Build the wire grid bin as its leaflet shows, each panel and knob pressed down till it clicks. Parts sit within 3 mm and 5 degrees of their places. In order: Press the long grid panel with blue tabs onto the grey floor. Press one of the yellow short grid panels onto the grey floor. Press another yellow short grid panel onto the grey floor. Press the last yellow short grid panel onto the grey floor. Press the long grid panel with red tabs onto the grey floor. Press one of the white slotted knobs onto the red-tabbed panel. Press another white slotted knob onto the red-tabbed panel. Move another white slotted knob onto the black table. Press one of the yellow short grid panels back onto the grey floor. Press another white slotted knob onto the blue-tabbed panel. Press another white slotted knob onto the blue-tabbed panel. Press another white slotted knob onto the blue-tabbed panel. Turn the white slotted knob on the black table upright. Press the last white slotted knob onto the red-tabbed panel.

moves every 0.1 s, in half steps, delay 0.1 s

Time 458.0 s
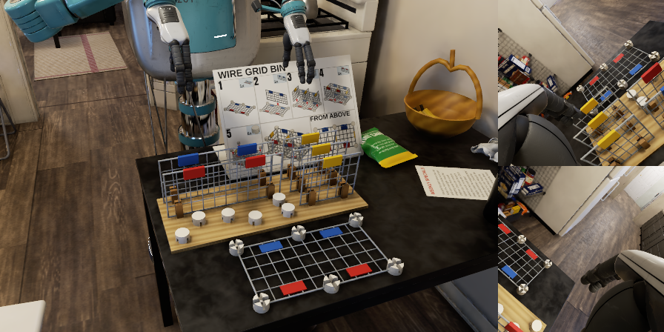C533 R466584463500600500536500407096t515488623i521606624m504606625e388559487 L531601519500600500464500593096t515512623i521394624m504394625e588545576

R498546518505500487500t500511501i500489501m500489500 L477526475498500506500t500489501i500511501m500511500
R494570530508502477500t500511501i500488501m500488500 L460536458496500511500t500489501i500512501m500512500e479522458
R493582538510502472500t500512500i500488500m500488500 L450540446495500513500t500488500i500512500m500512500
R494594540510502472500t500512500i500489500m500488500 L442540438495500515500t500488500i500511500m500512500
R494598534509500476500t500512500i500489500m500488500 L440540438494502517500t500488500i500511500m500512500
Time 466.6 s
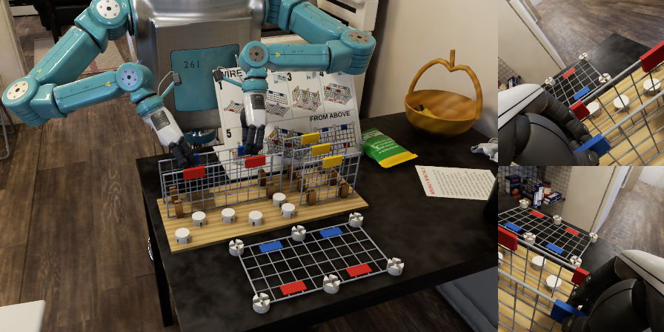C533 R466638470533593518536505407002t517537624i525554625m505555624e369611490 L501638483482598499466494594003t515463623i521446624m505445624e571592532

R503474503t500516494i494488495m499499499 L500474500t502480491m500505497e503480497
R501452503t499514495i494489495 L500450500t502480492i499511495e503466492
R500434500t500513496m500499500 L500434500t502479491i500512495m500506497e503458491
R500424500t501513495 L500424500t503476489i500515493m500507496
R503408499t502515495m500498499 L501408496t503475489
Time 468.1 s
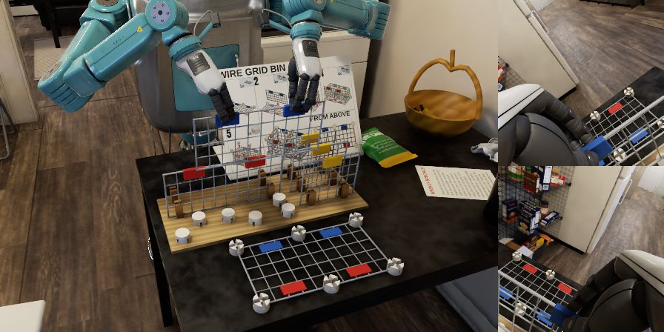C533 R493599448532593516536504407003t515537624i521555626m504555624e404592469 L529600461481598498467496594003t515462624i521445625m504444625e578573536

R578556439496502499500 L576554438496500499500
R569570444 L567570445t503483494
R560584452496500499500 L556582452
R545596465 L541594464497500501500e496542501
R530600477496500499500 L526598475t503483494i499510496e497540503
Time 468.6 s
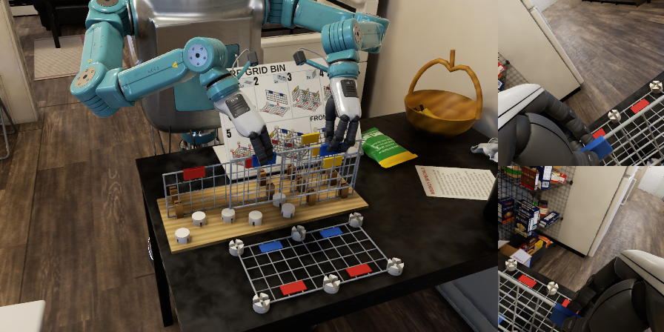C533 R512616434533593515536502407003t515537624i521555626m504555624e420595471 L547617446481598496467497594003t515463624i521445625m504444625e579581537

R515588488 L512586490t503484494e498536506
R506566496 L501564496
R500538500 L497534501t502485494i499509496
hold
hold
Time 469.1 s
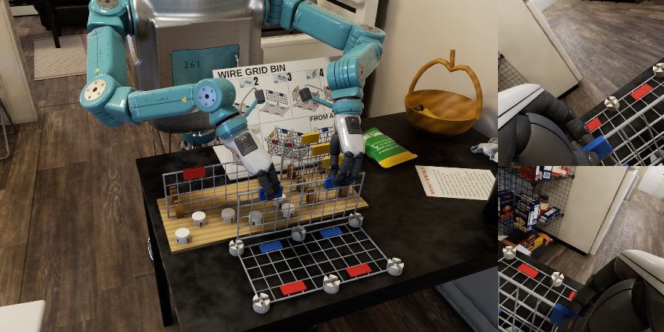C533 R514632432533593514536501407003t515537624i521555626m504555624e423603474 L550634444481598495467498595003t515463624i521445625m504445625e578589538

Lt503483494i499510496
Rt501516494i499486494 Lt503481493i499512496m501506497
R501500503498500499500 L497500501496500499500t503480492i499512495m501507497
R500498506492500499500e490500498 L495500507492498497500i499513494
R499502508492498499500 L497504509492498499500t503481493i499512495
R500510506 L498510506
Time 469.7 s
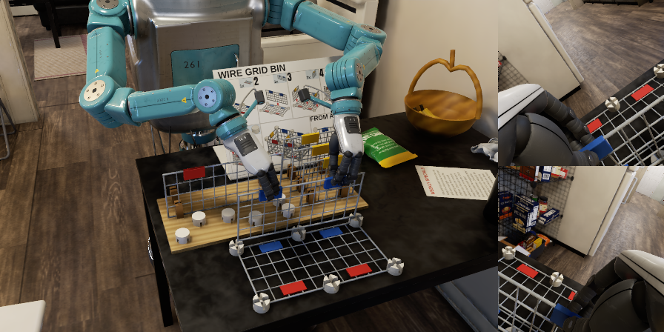C533 R514632432533594511536499407003t515537624i520555626m504556624e422604474 L549634445482598493467501594003t515463624i521445625m505445625e579590539

R503516503 L501514503
R506512502500500500500 L504512501t503483494i499511496m500506497
R504510501 L502508501501500498500t503484494i499510496
R498514499499500496500 L496508499501500496500t503485494m500505497
R494514498 L492506497501500496500t503486495i499509497m500505498
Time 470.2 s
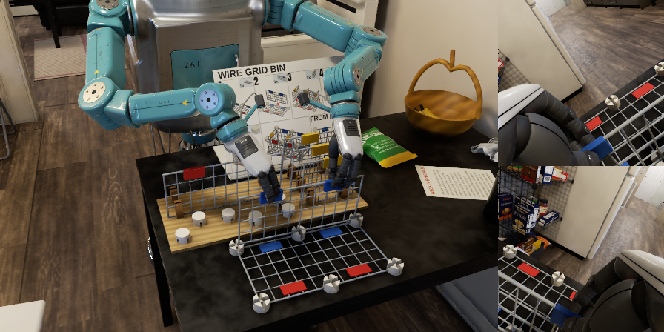C533 R515635433533594510536497407003t515537624i520555626m504556624e421605475 L550636446482598491466503594003t515463624i521445625m505445625e580591541

R496508501501500496500 Li499508497
Lt503485495i499509496m500505498
R502502501
hold
Rt503521492i500483492m500496498 L500502500t504481493i499511496m500506497
R502504501t505533483i499474486m501491495 L500504500t505469485i498519491m500511495
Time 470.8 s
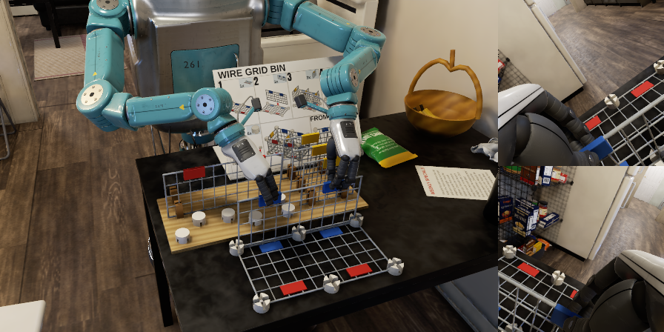C533 R514636433536593510536496407003t515537624i520555625m504555624e420607475 L549637445484598491466503594003t515463624i521445625m504445625e579592540

R502508501t506538479i497471484m501490495 L500506500t507460477i498525486m501514492
R504510501t505539478i495471483m501490495 L498510499i497525486
R502514501 L498514499t507460476i496526485m501514492
R502520501 L498518499t507460477
R502524501i497470483 L498522499
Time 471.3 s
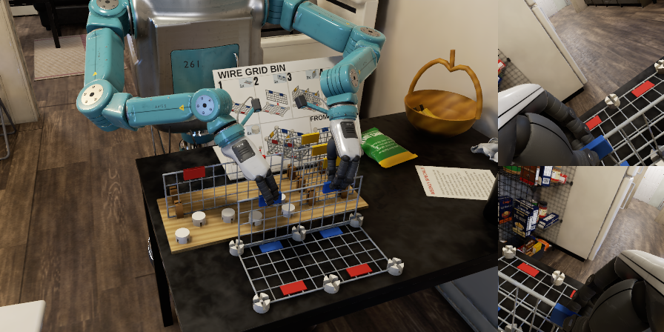C533 R514637433536593510536496407001t516538623i521554625m505554623e420607475 L549637446484598491466503594001t515462624i521446625m509446624e579592540

R502528501 L498526499
R504530501 L501530498
R504534501t505539477i497471484m499489495 L501534498
R503504497502500501500 L501504496502500501500
R503504497503500503500 L501504498
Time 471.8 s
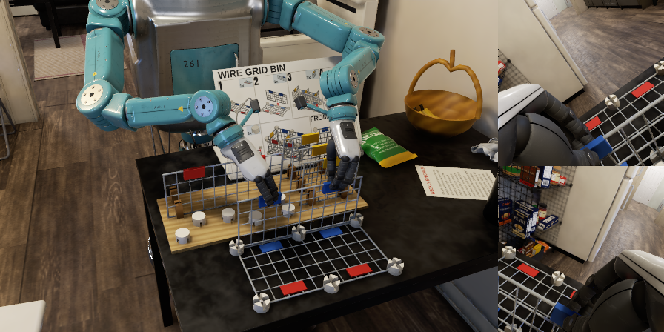C533 R514637433537592509536494407001t516538623i521554625m505554623e419608476 L549638445484598490466504594001t515462624i521446624m509446624e579593540

hold
hold
hold
hold
R498506510 L495504509503502499500
R496504518501498503500 L492504516503500499500
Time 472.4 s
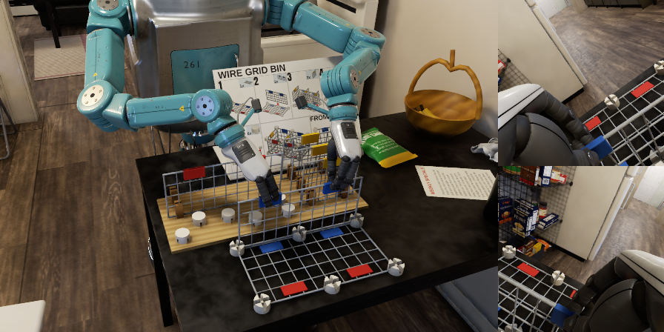C533 R514637432536593510536496407001t515538623i521554626m503554624e420607475 L549638445484598490466504594001t515462624i521446624m509446624e579592540

R494506521 L491504520
R494508521 L492506521
R495506513
L496506505
hold
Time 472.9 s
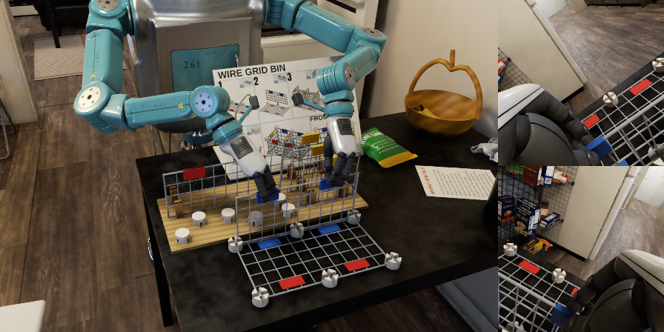C533 R513637436536593510536496407001t515538623i521554626m503554624e418608476 L548637449484598491466503594001t515462624i521446624m509446624e580593542

hold
Le503486499
Le506466496
Le506454494
Le505450493
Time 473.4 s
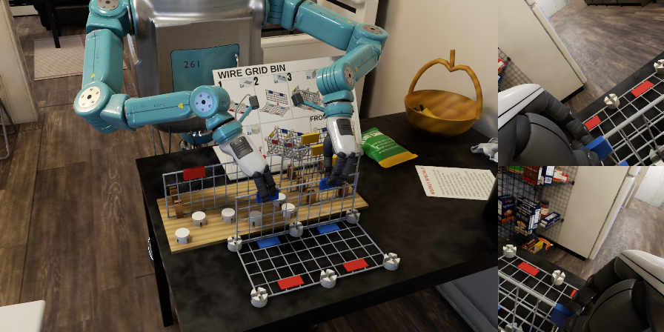C533 R513637436536593510536496407001t515538623i521554626m503554624e418608476 L548638449484598491466503594001t515462624i521446624m509446624e581589542

Le503448492
Le499448491
Le495448490
Le491446488
Le490448488
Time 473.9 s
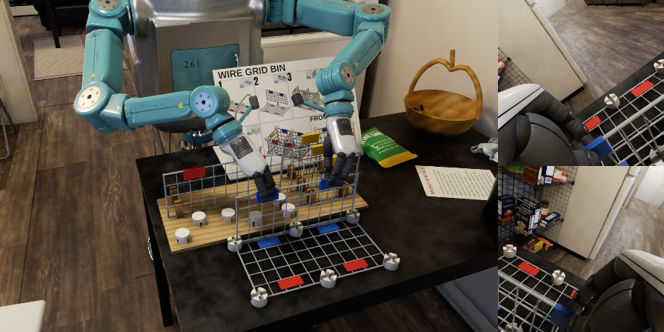C533 R513637436536593510536496407001t515538623i521554626m503554624e418608476 L548638449484598491466503594001t515462624i521446624m509446624e581576540

Le488454487
hold
hold
hold
Rt503526489i498482492m502493497 Lt504474489i499516493m497509496
R499504502t500505499i500497499m500499500 L499504502t501495499i500503499m499502500
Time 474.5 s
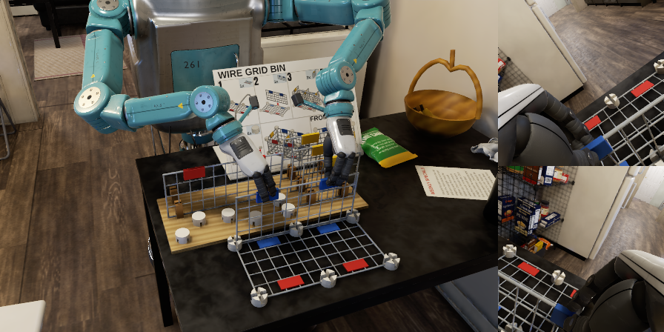C533 R513637436536593510536496407001t515538623i521554626m503554624e418608476 L548638449484598491466503594001t515462624i521446624m509446624e579567538

R501502503t500499500i499501500m500501500 L499502502t500501500i500499500m501499500
R503496503t499499500i497502500m499502500 L499498502t500501500i499499500
R501480503t499499499i499502499m500502499 L497478501t500501499i499498499m501498499
R495456502499500497500t500498499i499502499m500502499 L497454508501500496500t500502499i499498499m501498499e500468506
R474438512494504494500t500493499i499509499m500507500 L495444526505500487500t501507500i500492500m500493500e498452510
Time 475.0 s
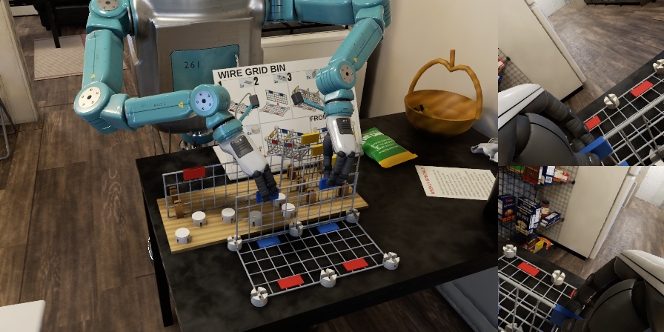C533 R513635437535593510537497407007t515535624i522557626m503557624e418608475 L548636449484598492466503594007t514465624i521444625m509443625e580566538

R451436523487508489500t500489500i499513500m500512501 L491454548511500476500t501511501i500488501m498488501
R432444535483512483500t500491501m501510501 L488470564515500469500i500489501
R419456541482514481500i500505500m501506501 L486484569517500466500m497494501
R414468543480514480500i500501500 L485494571517500464500t500502500m498498500
R413478545478516479500e402524530 L484500573517498464500m497499500e475462487
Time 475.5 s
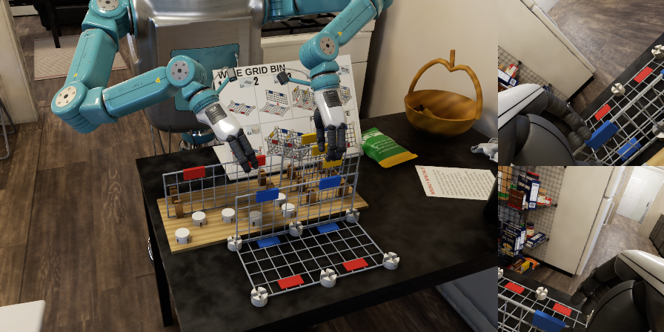C533 R500620443546588496528481406029t515525624i521569625m503568625e402609476 L546626462504600500467501594029t515475624i521432625m507431625e579555541

R413490545480518478500 L486504574517498464500e470462483
R413500545480518478500 L486508574517498464500i500499500e466470477
R416514544480516480500m501501500 L486512574517498464500e462478471
R424530540481516482500 L486516574517498464500
R447548528488512487500 L487518572516498463500
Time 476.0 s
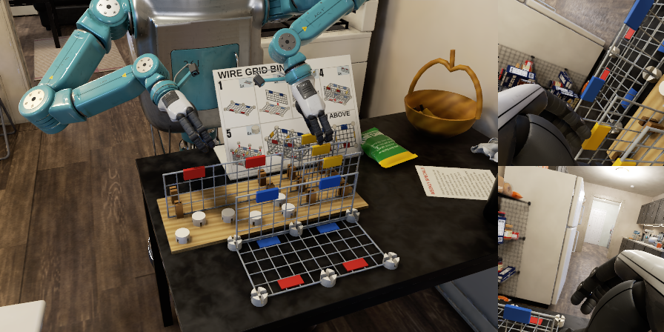C533 R478617453560575472508460409030t515524624i521569625m504569625e378616488 L543627482535592514466499594030t515476624i521431625m504431625e571547536

R470560517494506494500 L487522570515498465500
R487562506 L490524556515498471500
R496552501500502500500 L492522540511498481500
R500530500 L494514521506500489500
hold
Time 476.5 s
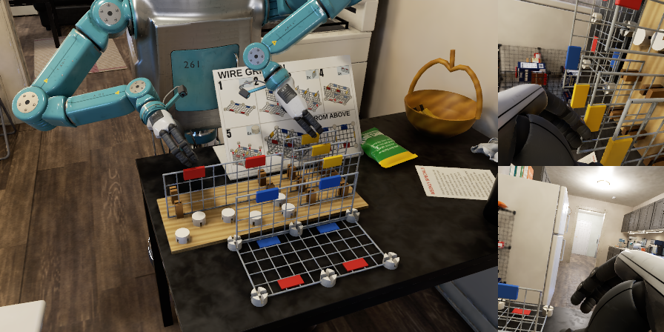C533 R470630457563569465500454411030t515524624i521569625m504570625e368621500 L541631497558578525464497593030t515476624i521431625m504431625e560548526

R500502500
R500502500
hold
L500504500t500495500i500504500m500505500
L503512499
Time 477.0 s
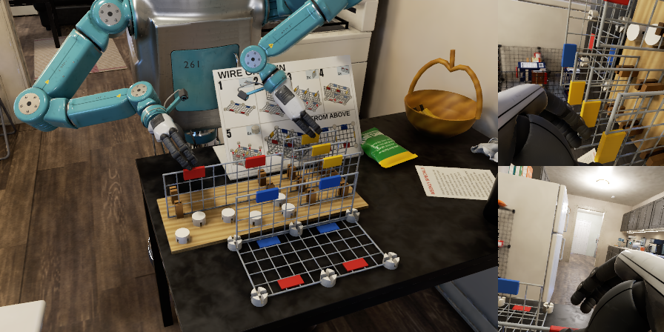C533 R471632457563569464500454411030t515524624i521569625m504570625e368622500 L541632498559576526464497593030t515476624i521431625m504431625e559549526

L503520499t500495500m500505500e494508494
L501526498498498499500t500496500i500504500m500506500
L500526500t500496500i500504500m500505500
L500524500t500496500i500504500m500506500
L502516501t500496500i500504500m500506500
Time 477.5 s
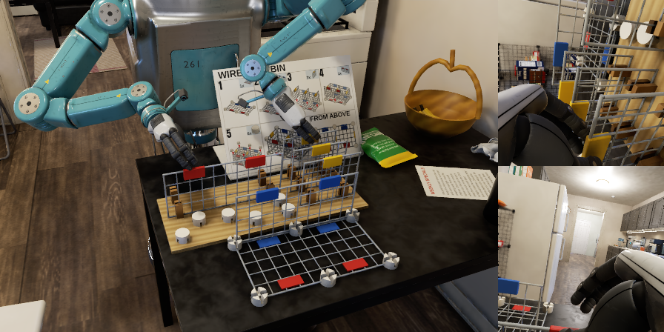C533 R471632457563569464500454411030t515524624i521569625m504570625e368622500 L541637498559576526463497593015t516468624i521437625m504439626e558552524

L500508500t500496500i500504500m500506500
Lt499496500i500504500m500506500
Lt499500500i500504500m500501499
Li500504500
Li500505500
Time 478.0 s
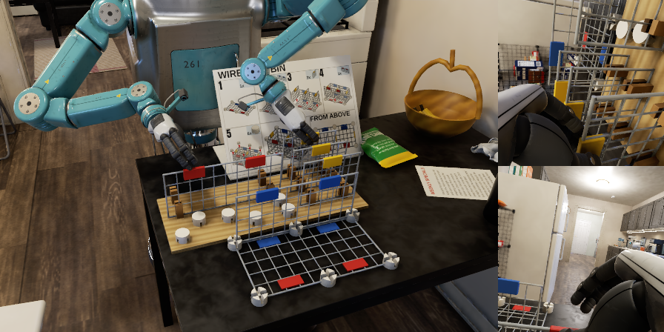C533 R471632457563569464500454411030t515524624i521569625m504570625e368622500 L541639498559576526463497593007t515466625i521443625m504445626e558554523

Li500505500
Li500505500
Lt502482494i499509496m501505498
Lt504466485i498518490m501510495
Lt506457475i498525484m501513493
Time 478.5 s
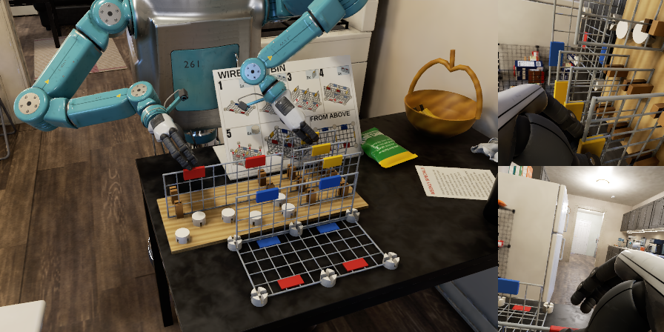C533 R471632457563569464500454411030t515524624i521569625m504570625e368622500 L541639498559576526463497593003t515465624i521447626m504446624e558553523

Lt508460477
Li496526484m500513493
hold
hold
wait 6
L500476500
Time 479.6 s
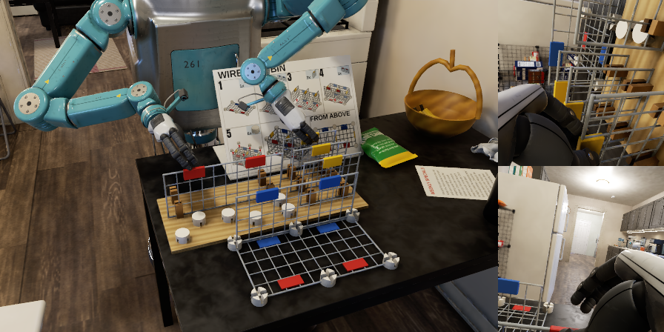C533 R471632457563569464500454411030t515524624i521569625m504570625e368622500 L541639498559576526463497593002t516463624i521447625m504446624e558554523

L500450500
L500432500
L500424500e508444531
L499410497500502500500
L495400492500504500500
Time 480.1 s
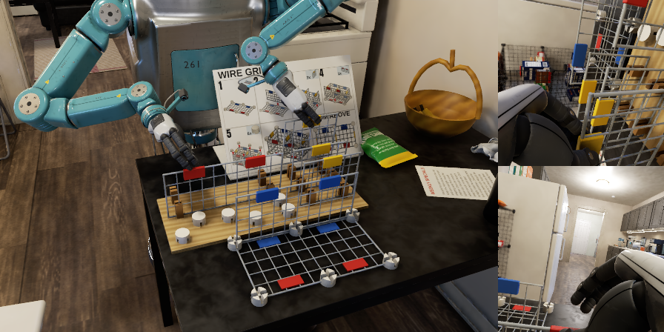C533 R471632457563569464500454411030t515524624i521569625m504570625e368622500 L541624498559577525464498593001t516462624i521446625m504446624e560545528

L486400474500514500500
L478410456500524500500
L472426441500532500500e494466521
L469442433500536500500e493476512
L468454431499538502500e494488506
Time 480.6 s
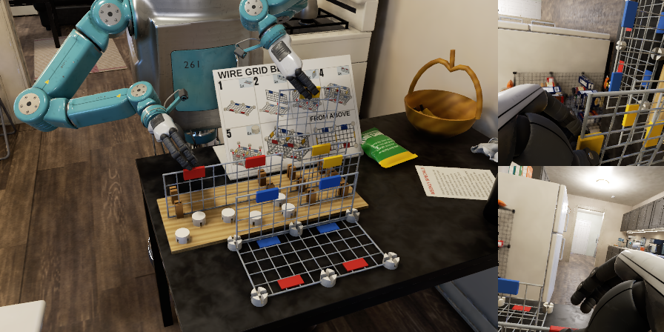C533 R471632457563569464500454411030t515524624i521569625m504570625e368622500 L537601488563577513482498598001t516462624i521446625m504446624e561532537

L466464430499538502500
L468470431497538501500
L467474433497538501500
L469480433497538501500
L468482431499538502500
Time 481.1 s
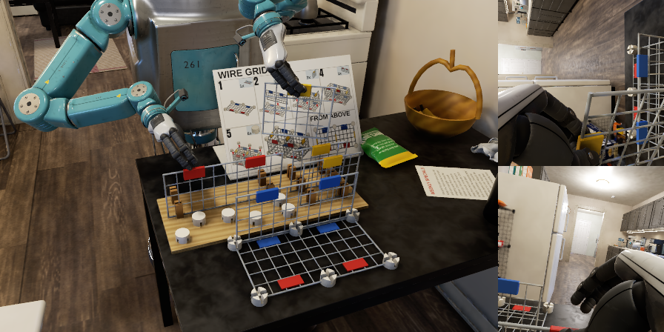C533 R471632457563569464500454411030t515524624i521569625m504570625e368622500 L528593469563577492516498599001t516462624i521446625m504446624e560532537

L468484431499538502500e494510487
L470488432499538502500
L470490432497538501500
L470492432497538501500
L468494431499538502500
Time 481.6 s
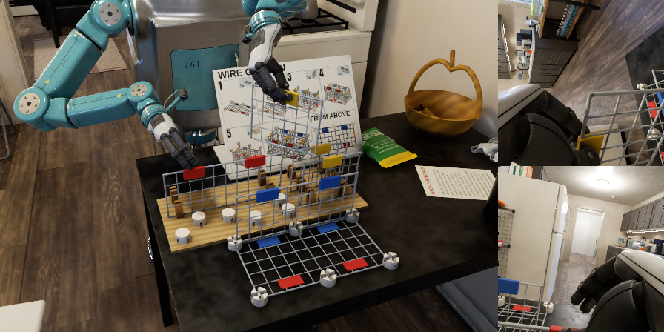C533 R471632457563569464500454411030t515524624i521569625m504570625e368622500 L520589450556578471548499588001t516462624i521446625m504446624e558535533

L468498431499540502500
L468500431499540502500
L470502430499538502500
L470504430499538502500
L470508430499538502500
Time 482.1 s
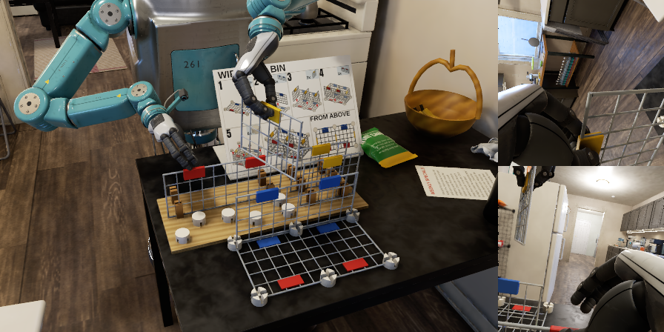C533 R471632457563569464500454411030t515524624i521569625m504570625e368622500 L511588431542578454575499567001t516462624i521446625m504446624e555544525

L470512430499538502500
L470518430499538502500
L474528437498534499500
L479542448498528499500
L488562468498518499500
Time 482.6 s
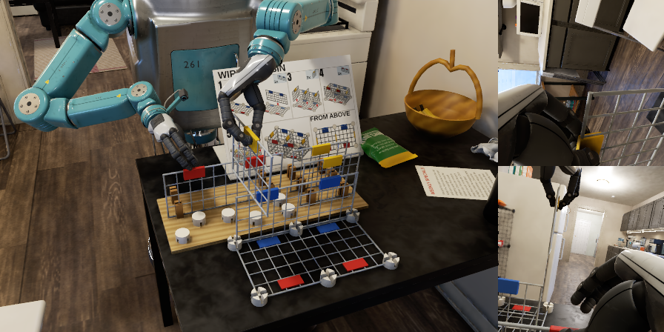C533 R471632457563569464500454411030t515524624i521569625m504570625e368622500 L503594413524579444592500540001t516462624i521446625m504446624e542559514

L496582488
L503596497e511546498
L503606499e509548499
L500608500
L499604502
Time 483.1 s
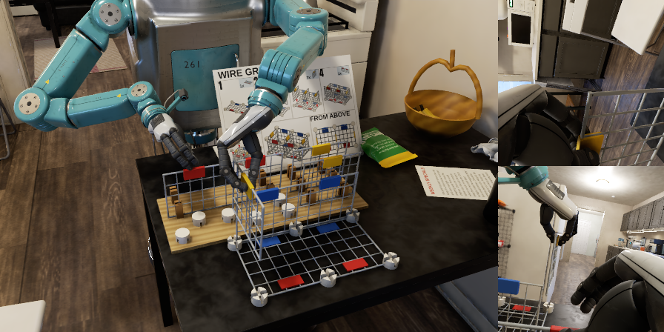C533 R471632457563569464500454411030t515524624i521569625m504570625e368622500 L502617410521579442594500535001t516462624i521446625m504446624e537573512

L500584500
L500562500
L498532499
hold
hold
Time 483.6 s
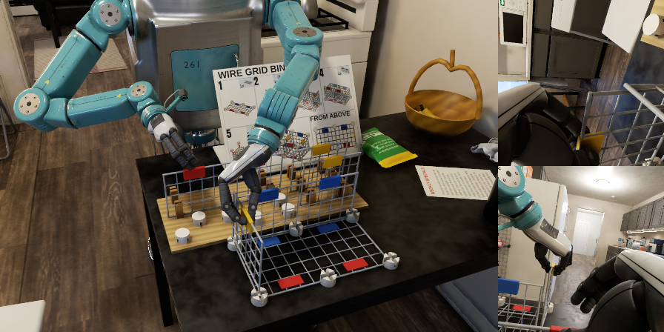C533 R471632457563569464500454411030t515524624i521569625m504570625e368622500 L502634410521579442594500535001t516462624i521446625m504446624e535584512

hold
L501502503
L500504506500504500500
L501508509501506498500
L501508509501506498500
L501510504
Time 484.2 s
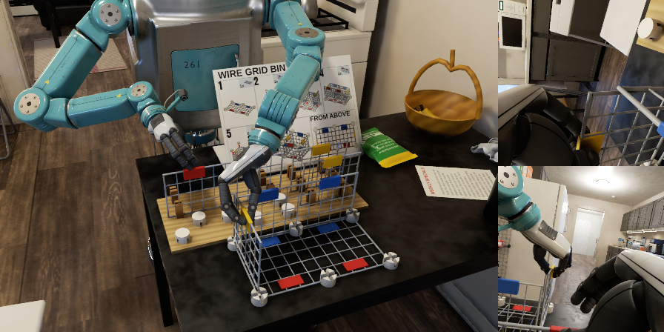C533 R471632457563569464500454411030t515524624i521569625m504570625e368622500 L502635412520579442595499532001t516462624i521446625m504446624e536585512

L499510502
L500512500
L501510496
L503508492
L502506494498500499500
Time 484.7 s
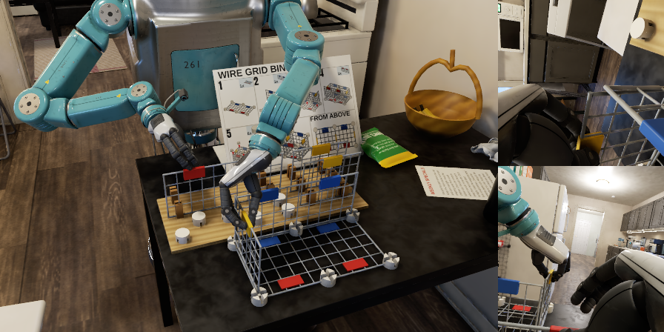C533 R471632457563569464500454411030t515524624i521569625m504570625e368622500 L502638411520579442595499531001t516462624i521446625m504446624e535587512

L499506502494500498500
L497508508492500497500
L497508509
L497506508
L499508504
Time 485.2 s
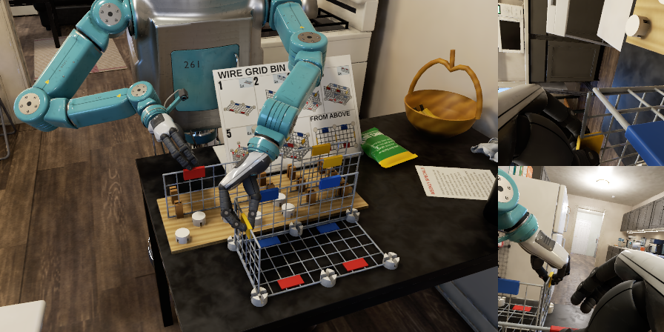C533 R471632457563569464500454411030t515524624i521569625m504570625e368622500 L501639412521576439595499531001t516462624i521446625m504446624e538588513

L499512502500500500500
L500516500
L502520501
L501524503
L503528503
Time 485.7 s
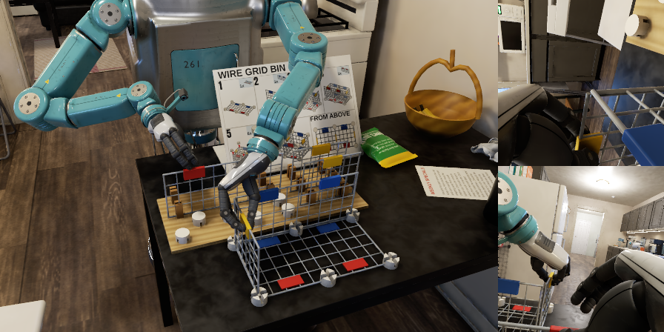C533 R470632457563569464500454411030t515524624i521569625m504570625e368622500 L501640412521575438595500531001t515462623i521446625m504446624e538588513

L504530501
L501502498500500500500
L503502499503500499500
L501504498
hold
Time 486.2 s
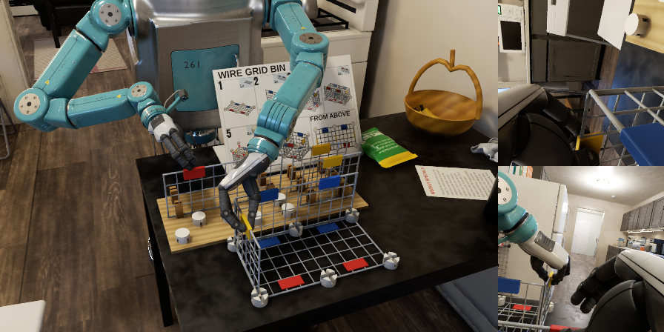C533 R471632457563569464500454411030t515524624i521569625m504570625e368622500 L501640412521575438595500531001t516462624i521446625m504446624e539588513

hold
hold
L501504503t507463479i498525485
Lt503481492i499513494m500506497
L501502503502500501500t500501500i500501500m500501500
L499500502i500499500m500499500
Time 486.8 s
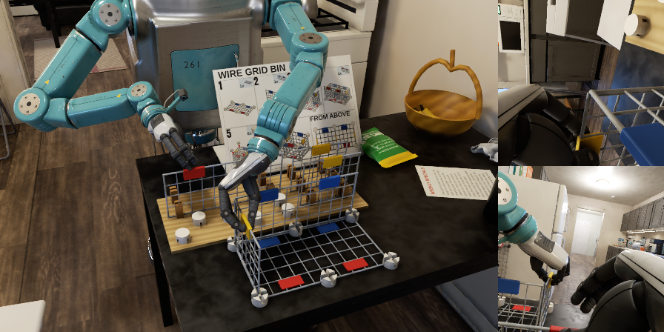C533 R471632457563569464500454411030t515524624i521569625m504570625e368622500 L501640412521575438595499531002t515463624i522446625m504446624e539588513

L500494500t500501500i500499500m500498500
L502472501t501501500i500498500
L501446503t501503500i500497500m500497500
L510432514502492501500t500509500i500490500m500491500
L519434530502482501500t499510500i500488499m500488500
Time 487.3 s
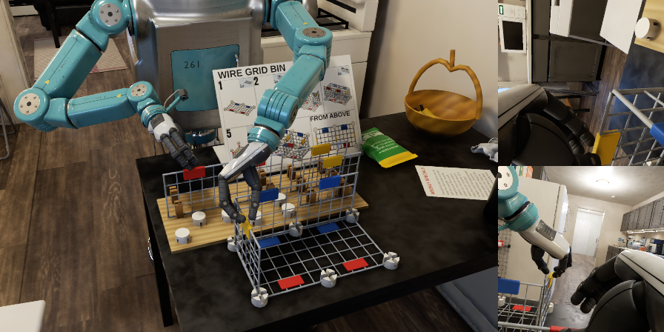C533 R471632457563569464500454411030t515524624i521569625m504570625e368622500 L502632413521576438595500532010t516467624i521442625m504442625e540585513

L528450546504470501500i500490500
L533468557505464504500i500495500e561448524
L536482560504462506500m501498501
L538488560504460506500
L538492560504460506500
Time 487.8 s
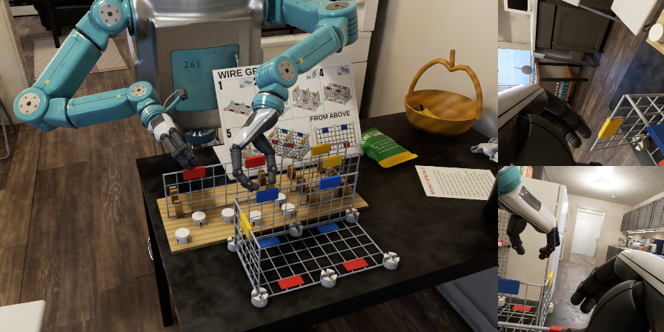C533 R471632457563569464500454411030t515524624i521569625m504570625e368622500 L510622426535578448582500557030t515476624i522431625m504431625e556571519

L536494558502460505500
L538498559502460505500
L538502559502460505500
L538506560503460503500
L538508560503460503500
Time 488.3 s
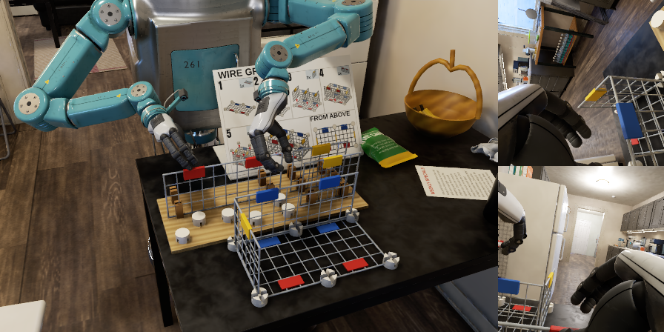C533 R471632457563569464500454411030t515524624i521569625m504570625e368622500 L521622443547581465557503582030t515476624i522431625m504431626e566570525

L538508559501462504500e520498516
L538508559501462504500
L538510559501460504500
L538512559502460505500
L540514559501460504500
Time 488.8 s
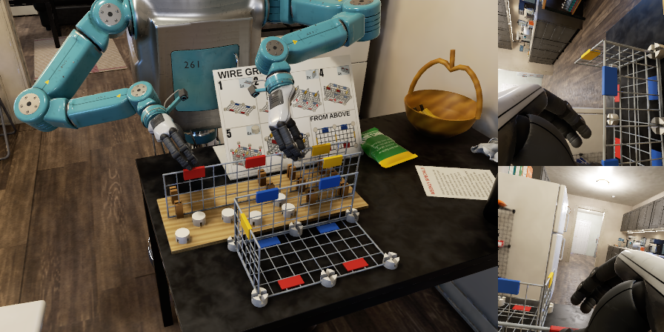C533 R471632457563569464500454411030t515524624i521569625m504570625e368622500 L531624459553583482525505597030t515476624i522431625m504431626e572570530

L540514559501462504500
L540516559501462504500e512500513
L538516559499460504500e512494513
L538518559499460504500e512504513
L537520556499462502500e512514513
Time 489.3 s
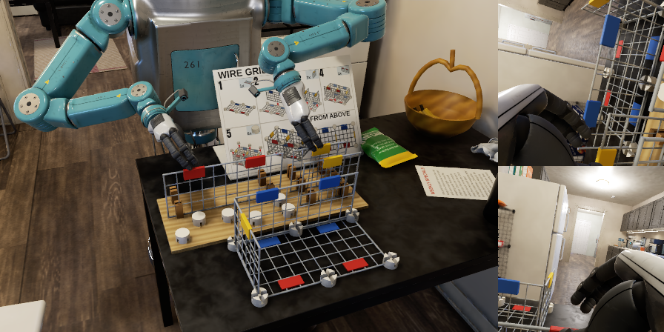C533 R471632457563569464500454411030t515524624i521569625m504570625e368622500 L541627475552585500490507599030t515476624i522431625m504431626e576572534

L532522546499470502500
L522518533499478502500
L512512519
hold
hold
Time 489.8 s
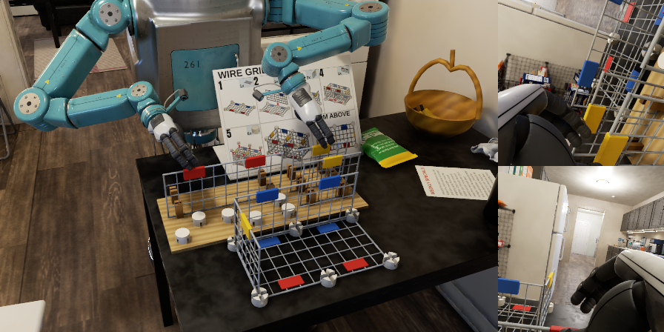C533 R471632457563569464500454411030t515524624i521569625m504570625e368622500 L547632485549586509470507595030t515476624i522431625m504431626e579575537

hold
L498508499t500496501i500504501m500506500
L496516499500498500500
L496522499498498499500t500496500i500505500m500506499
L498524499t500495500i500507500m500506500
L500524500t500495500i500507500m500505500
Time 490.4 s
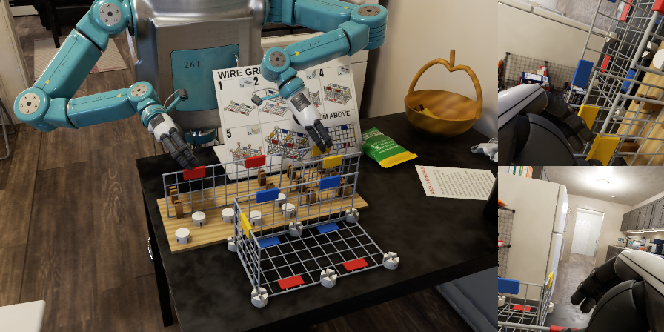C533 R471632457563569464500454411030t515524624i521569625m504570625e368622500 L546635484550586509470507595021t515472624i522435626m505437625e578577536

L500522500i500506500m500505500
L500514500t500495500i500507500m500506500
Lt500495500i500507500m500505500
Lt500495500i500507500m500505500
Lt500499500i499504499m500501500
